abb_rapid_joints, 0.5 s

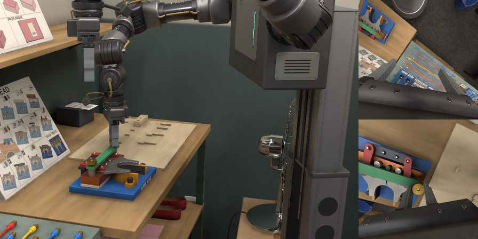R joints 82 24 -109 96 -69 -9 -27, 496 -181 103, 0 0 -100, 15 -99 0, 27. L joints 128 25 -127 88 -73 34 147, 572 272 422, 0 0 -100, 0 100 0, 110. Torso joints 867. Base. Camera 580 1498 665, -17 -95 -28, -99 16 3
T_ROB_R: MoveAbsJ [82.4,23.7,-108.7,96.3,-69.2,-9.2,-26.6], vmax, fine, tool0;
T_ROB_R: g_MoveTo 26.9;
T_ROB_L: MoveAbsJ [127.7,25.3,-126.6,87.9,-73.0,34.3,146.8], vmax, fine, tool0;
T_ROB_L: g_MoveTo 110.0;
Set_torso [866.6];
Set_base [0.0,0.0,0.0];

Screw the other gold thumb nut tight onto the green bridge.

T_ROB_R: MoveAbsJ [80.6,24.2,-105.1,96.0,-72.0,-10.4,38.1], vmax, fine, tool0;
T_ROB_R: g_MoveTo 0.0;
T_ROB_L: MoveAbsJ [127.8,25.3,-126.6,87.9,-73.1,34.4,146.7], vmax, fine, tool0;
Set_torso [865.1];
